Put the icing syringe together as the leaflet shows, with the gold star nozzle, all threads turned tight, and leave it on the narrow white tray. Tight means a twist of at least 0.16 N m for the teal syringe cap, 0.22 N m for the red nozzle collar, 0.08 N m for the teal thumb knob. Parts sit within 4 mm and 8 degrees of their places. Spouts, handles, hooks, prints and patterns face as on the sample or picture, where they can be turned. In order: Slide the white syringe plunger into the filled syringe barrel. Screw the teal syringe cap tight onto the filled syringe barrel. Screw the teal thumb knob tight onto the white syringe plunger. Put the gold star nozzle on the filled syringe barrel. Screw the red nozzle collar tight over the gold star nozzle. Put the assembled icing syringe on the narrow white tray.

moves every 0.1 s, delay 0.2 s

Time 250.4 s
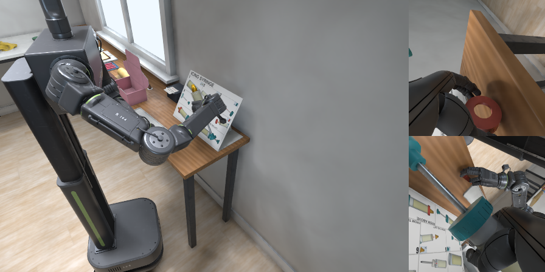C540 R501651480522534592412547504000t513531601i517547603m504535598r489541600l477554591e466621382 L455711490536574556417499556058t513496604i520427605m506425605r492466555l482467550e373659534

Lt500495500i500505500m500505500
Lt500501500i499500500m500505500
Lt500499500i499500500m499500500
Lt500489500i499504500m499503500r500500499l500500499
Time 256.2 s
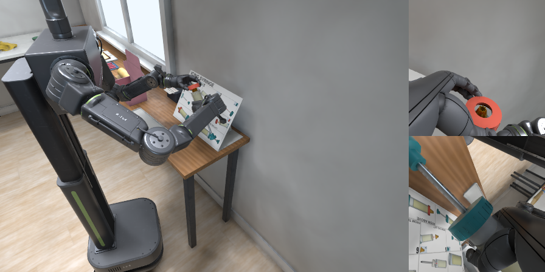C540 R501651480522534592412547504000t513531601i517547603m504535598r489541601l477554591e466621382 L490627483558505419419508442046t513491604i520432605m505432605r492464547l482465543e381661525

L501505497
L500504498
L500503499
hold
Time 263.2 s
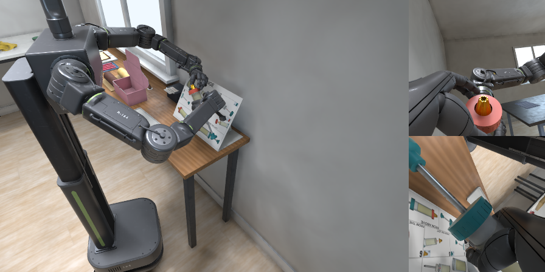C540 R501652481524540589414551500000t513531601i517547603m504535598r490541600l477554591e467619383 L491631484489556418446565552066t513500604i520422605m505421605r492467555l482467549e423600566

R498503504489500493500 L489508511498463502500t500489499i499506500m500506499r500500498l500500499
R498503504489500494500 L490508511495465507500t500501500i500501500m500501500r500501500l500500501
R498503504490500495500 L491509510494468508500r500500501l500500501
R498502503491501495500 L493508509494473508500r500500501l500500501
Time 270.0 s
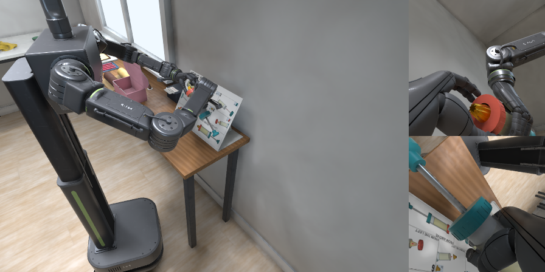C540 R501655484532557576422562487000t513531601i517547603m504535598r490540600l477554591e472614389 L488636492548557433445579528056t512496605i519427606m505428605r492467556l482467550e396624572

L498500499493491509500i500504500m500505500
Li500504500m500505500
L498499499i500504500m501500500
Li500505500m500499500
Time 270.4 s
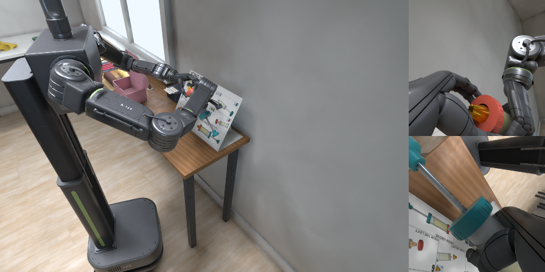C540 R501655484532557576422562487000t513531601i517547603m504535598r490540600l477554591e472614389 L488637492548556433421561496051t513496605i519431606m505434605r492467556l482467550e390634567

L498499499500500500500i500502500
Lt500490500i500504499m500506499r500500499
Lt501479498i500509498m500511497r500500498l500500498
L498500499502502498500t502471496i499514497m500514496r500500497
L498499499506507491500
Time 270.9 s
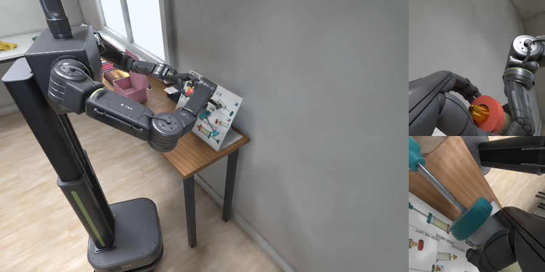C540 R501655484532557576423562487000t513531601i517547603m504535598r490540600l477554591e472614389 L487637492548556433421561495048t513495605i520434605m505435605r492467555l482467550e390635566

L498499499513515482500t502472495i498516497m499515496r500500498l500500498
L499499499521525470500r500500498
L499499499528533461500t501472495r500500498l501500498
L499500500532537455500
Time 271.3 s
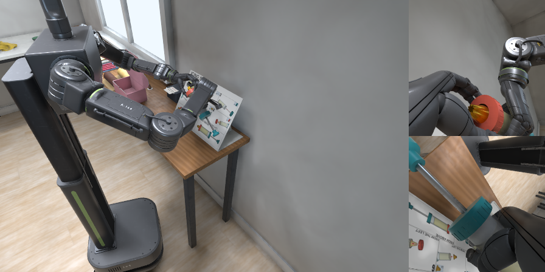C540 R501655484532557576423562487000t513531601i517547603m504535598r490540600l477554591e472614389 L487637491548556433429570507046t513493605i520435605m505436605r492467552l482467547e391633568

L498500500534539454500i499515497r500500498l500499498
L497501500535540453500
L497501499535540453500
L497501499535540453500r500499498l500499498
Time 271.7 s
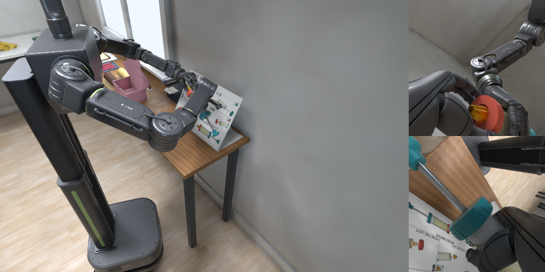C540 R501655484532557576422562487000t513531601i517547603m504535598r490540600l477554591e472614389 L488636491549556433479582553045t513494605i520435605m504436605r492467550l482466545e400619573

L498500499535540453500
L499500499536540453500
L499501500536540453500
L500500500535540453500t500471495r500499499
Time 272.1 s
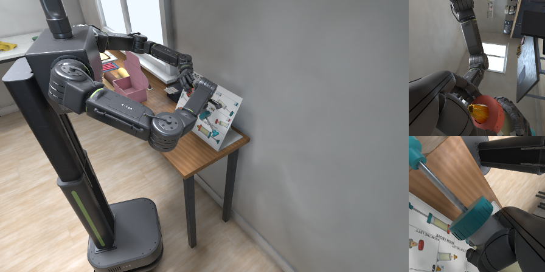C540 R501655484532557576422562487000t513531601i517547603m504535598r490541600l477554591e472614389 L487637491549556433545550574045t513494605i520435605m504436605r492466548l482465543e412611571

L500500500535539453500
L500500500535539452500
L500500500535539452500
L500499500535540452500m501514496r499499500
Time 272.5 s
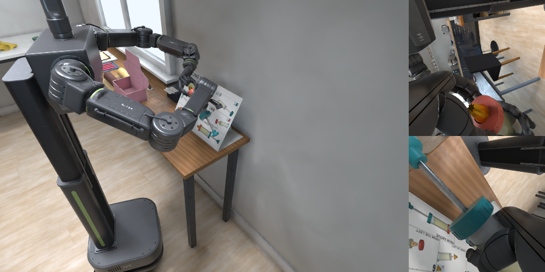C540 R501655484532557575422561487000t514531601i517547603m504535598r490540600l477554591e472614389 L487637491549556433585488552045t512494605i520435605m504436605r492465547l482465543e421602567

L500499500535540452500
L500498499535539452500
L501498499532536455500t501483499i499509499m500509498
L500497499526530464500t501497500i500501500m500502500
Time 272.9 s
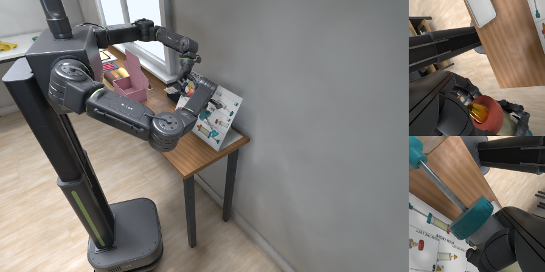C540 R501655484532557575422561487000t514531601i517547603m504535598r490540600l477554591e472614389 L487638492548556433575434499045t511494604i520435605m505436605r491464547l482465543e425593565

L500498499517520475500t501501500i500499500m499500500
L499498499508509489500t501501500i500499500m500499500
L499499499499499501500t500502500i500499500m500499500
L499499499490488514500t500503500i500498500m500498500
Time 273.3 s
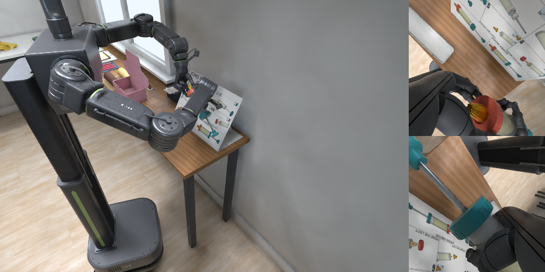C540 R501655484532557576422561487000t514531601i517547603m504535598r490540600l477554591e472614389 L487638491548556433541418461048t511495604i521433605m505434606r491464547l482465543e426587565

L499500499482479525500t501506500i500491500m500491500r501501502l500501502
L498499499474470536500t501503500i499491500m501489499r501502503l500501503
L498499499468463544500t501500500i499494500m501492499r500501505l501502503
L498499499464459548500m501498500l501501504
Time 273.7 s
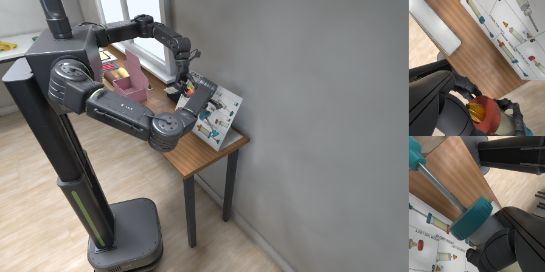C540 R501655484532557576422561487000t513531601i517547603m504535598r490540600l477554591e472614389 L487638491549556433555421474059t512499605i521427606m505428606r492465548l482466544e426588565

L499499499463458550500m500501500r500500502l500500503e493528502
L499498499463458550500t500499500r500500502
L499498500463458551500l500500501
L499498500463457551500r500500502l500501502
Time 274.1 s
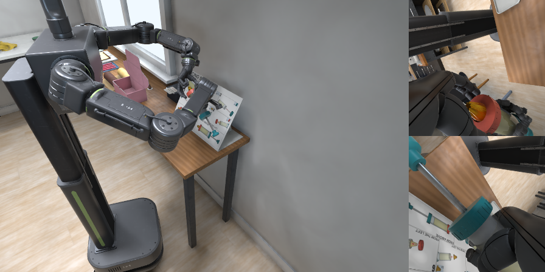C540 R501655484532557576422562487000t513531601i517547603m504535598r490540600l477554591e472614389 L487637491549556433585454524063t512499604i520424605m506423605r492466552l482467548e425596566

L499499500463457551500r500500502l500500501
L499499500462457551500l500500501
L499500500462457551500
L499500500462457551500
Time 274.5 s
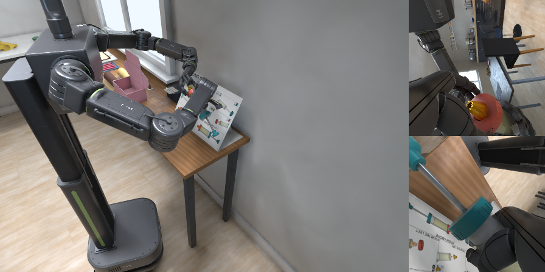C540 R501655484532557576422562487000t513531601i517547603m504535598r490540600l477554591e472614389 L487637491548557434563529572062t512498604i520424605m505423605r492466555l482467550e419605568

L499500500463457551500
L498500500463457551500
L498500499463457551500t500496500i500504500m500505500
L498501499463457551500t500495500
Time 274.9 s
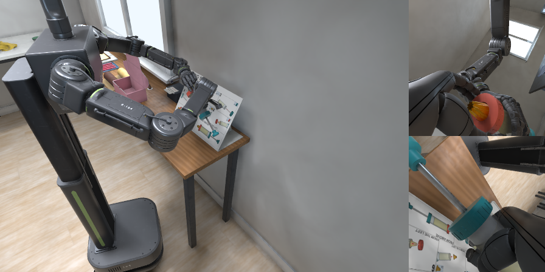C540 R501655484532557576422562487000t513531601i517547603m504535598r490540600l477554591e472614389 L488637491548557433497577563062t512498604i520424605m505423605r492466555l482467550e407615572

L497501500466460547500t500495500i500504500m500505500
L497501500473468538500t501500500i500504500m500505500
L496501500482478526500t501501500i500504500m500505500
L497500499490488514500i500504500m500505500
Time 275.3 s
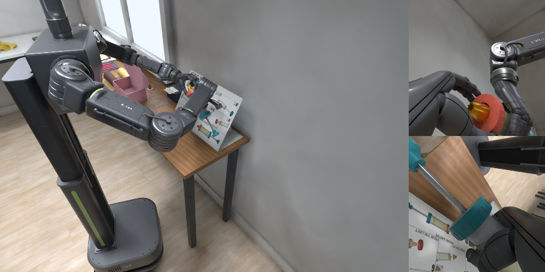C540 R501655484532557576422562487000t513531601i517547603m504535598r490540600l477554591e472614389 L488637491548556433433573514054t511495604i520428605m505429605r492466555l482467550e395627571

Li500505500m500505500
Li500505500m500502500
Li500505500m500499500
Lt501491500i500503499m500503499
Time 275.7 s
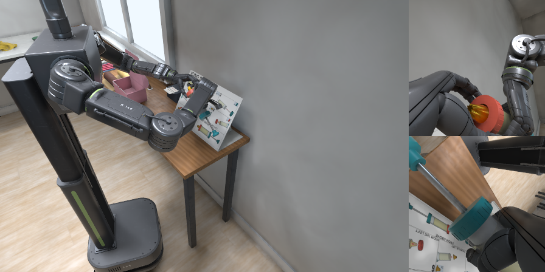C540 R501655484532557576422562487000t513531601i517547603m504535598r490540600l477554591e472614389 L488637491547556432421561495050t512496604i520433606m505434605r492466555l482467550e390635566

Lt501480499i499508499m500509498r500500498l501500498
Lt502471496i499513498m500513497
Li499514498m500513497r500500497
Lt502472495i499516497m499515496l500500498
L498499499t503472495r500500498
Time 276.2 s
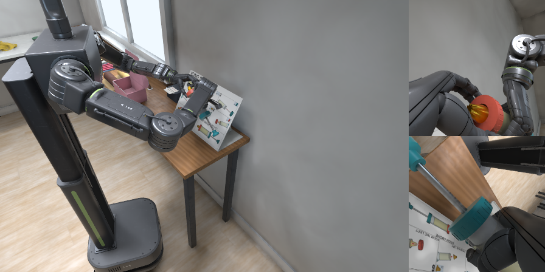C540 R501655484532557576423562487000t513531601i517547603m504535598r490540600l477554591e472614389 L488637491548556432421561495046t512493605i520434605m505434605r492466554l482467548e390636566

Lr500500498l500500498
hold
Lr500500498l501499498
Rm500498498r500498499
Lt503471495i498516497r500500498l500499498
L499499499504504494500t504469494i498517497m501515496r500499498
L499499499509510487500
L499499498517520476500i498517496l500499499
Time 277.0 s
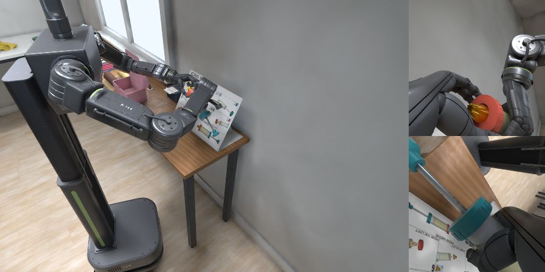C540 R501655484532557576423562487000t513531601i517547603m504535598r490540600l477554591e472614389 L488637491548556432421561495046t512493605i520434605m504435605r492466549l482466544e390636566

L499499499524528466500t502469493r499499499
L498500499529534460500
L498500500532537456500
L497500500533538455500
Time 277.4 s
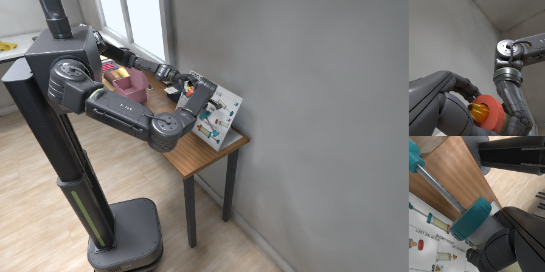C540 R501655484532556576423562487000t513531601i517547603m504535598r490540600l477554591e472614389 L488637491548556433437575518045t513493605i520435605m505436605r492465548l482465543e394628570

L497500499533538455500
L497501499533538455500
L498501499533538456500
L498501499534538456500
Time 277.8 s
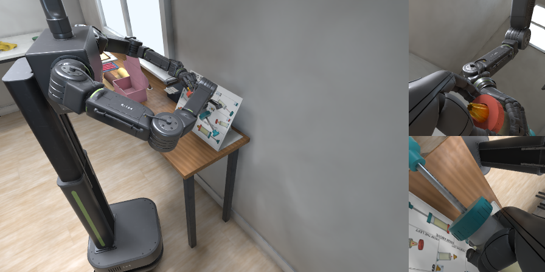C540 R501655484532557576423562487000t513531601i517547603m504535598r490540600l477554591e472614389 L488637491549556433486581557045t513493604i520435605m505436605r491465547l482465543e405615573

L498501499534538456500
L498501499534538455500
L499500499533538455500
L499500499533538455500
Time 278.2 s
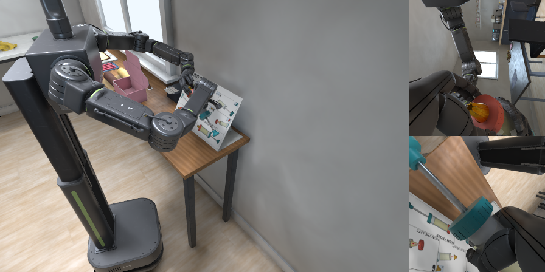C540 R501655484532557576423562487000t513531601i517547603m504535598r490540600l477554591e472614389 L487637491549556433555540574045t513493604i520435605m505435605r491465547l482465543e416607570

L500499500533538455500
L499500500533537455500
L500499499533537455500
L500499499533537455500
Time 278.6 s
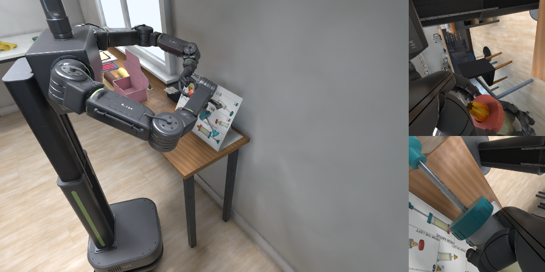C540 R501655484532557576422562487000t513531601i517547603m504535598r490540600l477554591e472614389 L487638491549556433587479546045t513493604i520434605m505435605r491465547l482465543e423598566

L500498499533537455500
Rm500499499r500499500 L499498499528532461500
L499498498521525469500
L499498498513516481500
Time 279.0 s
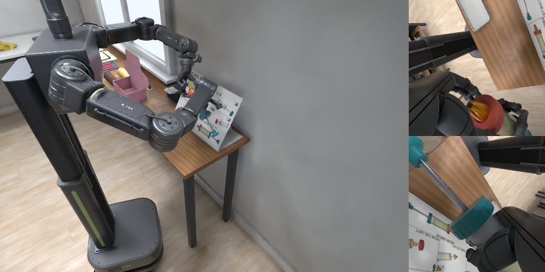C540 R501655484532557575422561487000t514531601i517547603m504535598r490540600l477554591e472614389 L487638491548556433572431493045t513493604i520434605m505435605r491465547l482465543e426590565

hold
Ri500492498m500499500r501500500 L499499498502503496500
hold
hold
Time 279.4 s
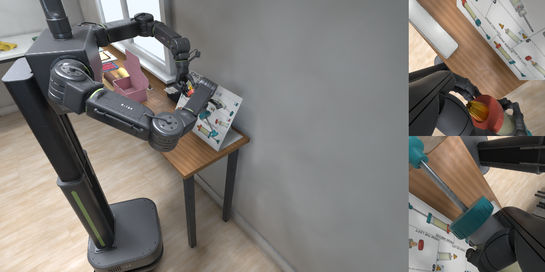C540 R501655484532557576422561487000t514531601i517547603m504535597r489540600l477554591e472614389 L487638491548556433547419465045t512493604i520434605m505435605r491465547l482465543e427586565

Rr500496498
L498498498500501498500
L498498498503505493500
Ri500490496r500501500 L499499498507509489500
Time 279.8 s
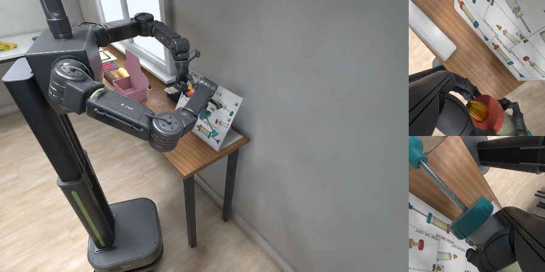C540 R501655484532557576422561487000t514531601i517548604m504535598r490540600l477554591e472614389 L488638491548557433545418463045t512493604i520434605m505435605r491465547l482465543e427586565

Rr500502501 L499499498509512485500
L499499498510513484500
Ri500493498r501498499 L498498498511514483500
L499498498511514483500t500469494m500515495r500499499
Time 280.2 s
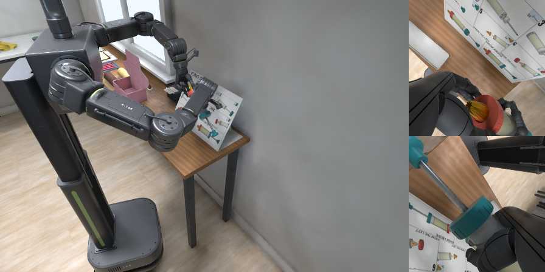C540 R501655484532557576422561487000t514531601i518546603m504535598r490541600l477554591e472614389 L488638491548556433531417453045t513493604i520434605m505435605r491465547l482465543e426585565

L499498498511514483500
L499499498510513484500
L499498498508510487500t496469494
R498499499500500500500i499491497m500498498r500498499 L499499500499499501500
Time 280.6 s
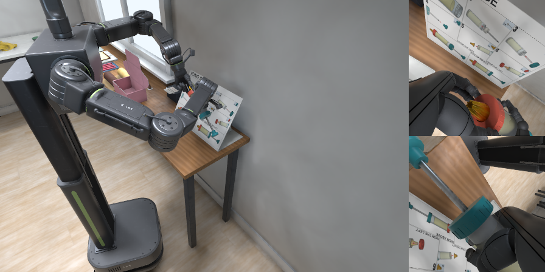C540 R501655484533557576422561488000t514531601i518547603m504535598r490539599l477554591e472614389 L488638491548556433508421439045t517493604i519434605m505436605r491464547l482465543e426584565

Lt492469493m501513496
R498499499
Rt498521492m500499500r500499500 Lt491469493
hold
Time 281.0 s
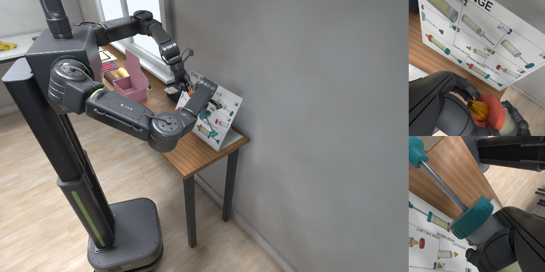C540 R501655484534556576422561489000t514531601i518547603m504534597r490539599l477554591e472614389 L488638491548557433506422438045t517493605i519434605m505437605r491464547l482465543e426584565

hold
L497499498501502498500
L497499498502503496500
L498499498t492468493i500516497
hold
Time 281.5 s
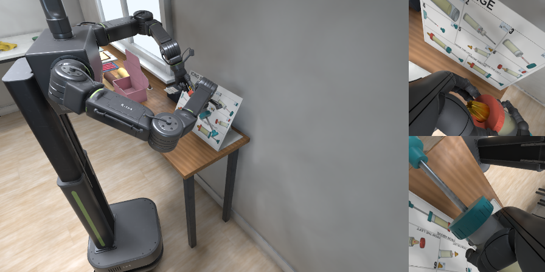C540 R501655484534556576422561489000t514531602i518547603m504534598r490539599l477554591e472614389 L488638492548557433507422438045t515493604i519435605m505437605r491464547l482465543e426584565

hold
Rr500499500l501499500 L498499498500501499500
Lt491469493
hold
Ri499491498r500501500 B499502504
B496509516
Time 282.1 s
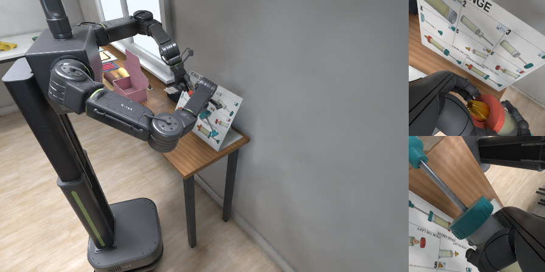C540 R502655484534556576422562490000t514531602i518547603m504534598r490540600l477553591e472614389 L488638491548557433503423437045t513493604i519435605m505437605r491464547l482465543e426584565

B492519533
Ri499490497m500500501r500498499 B488528549
B484535561
B481539569
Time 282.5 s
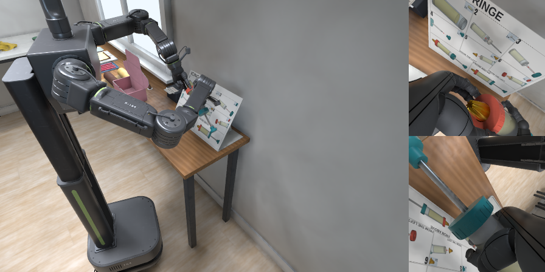C540 R497655494529555578422561485000t514531602i518549604m504534598r490541600l477553591e472614396 L483638501552557437508423436045t513493604i519435605m505437605r491464547l482465543e418584571

Rm500499499r500500501 B480540572
B482538569
B484534562
B487528550
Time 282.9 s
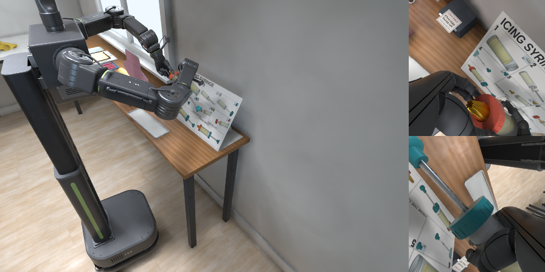C540 R473655533514556582427562470000t514531602i517549604m504535598r490541600l477553591e469614428 L458638537564556448519422440045t512493604i519435605m505437605r491464547l482465543e384583590

Rr500501500l501499500 B491520535
Lt492469493i500516497 B496510517
hold
Rt498521492r500497499
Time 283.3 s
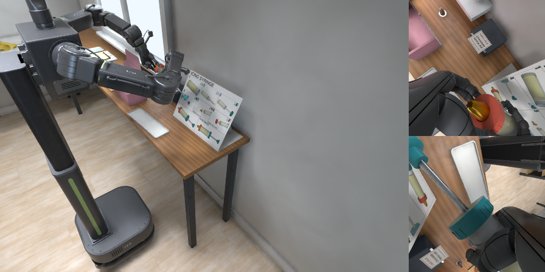C540 R453654554503556583432562461000t514531602i517549604m504535598r490542601l477553591e463614453 L438638556570556456527422443045t512493604i519435605m505437605r491464547l482465543e355583600

hold
hold
Rm499500500r500501501
hold
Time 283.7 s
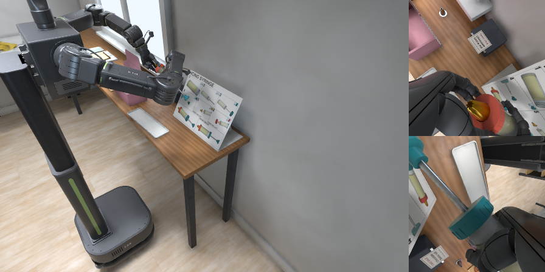C540 R455655553503556583431562461000t513530602i517549604m504535598r489540600l477553591e463614454 L440638555570557457527423443045t512493604i520435605m505437605r491464547l482465543e354584600

Rm500498498r500502501l501499500
Rm501496497
Rr500499499
Rm500500501r500498499
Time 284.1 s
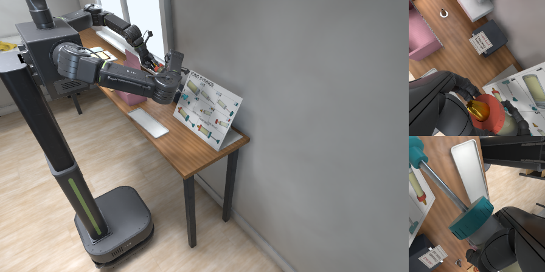C540 R454654554503556583432562461000t513530602i517549604m504535598r489543602l477553591e463614454 L438638556570557457527423443045t511493604i520435605m505437605r491464547l482465543e353583600

Rm500499500r500498499
hold
R498499499500500500500i500489496m500500499l501498499 L498499500500500500500t496474495i499514498m500511497
Rm500501501 Lt497489499i500506499m500505499
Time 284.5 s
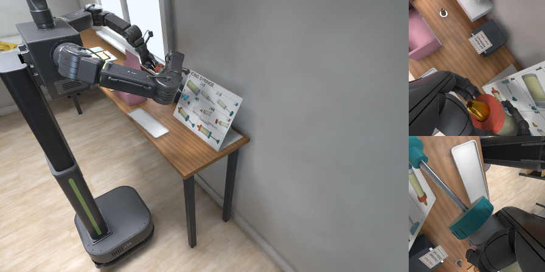C540 R454655554503556583432562461000t513530602i517549604m504535598r489542601l477553591e463614454 L439638555570557457527423443045t511493604i520435605m505437605r491464547l482465543e353584600

Lt500501500i500499500m500499500
R499499498i499492498m500499500
Lt499501500i500498500m501498500
Ri499491497 Lt499501500i500498500m500498500
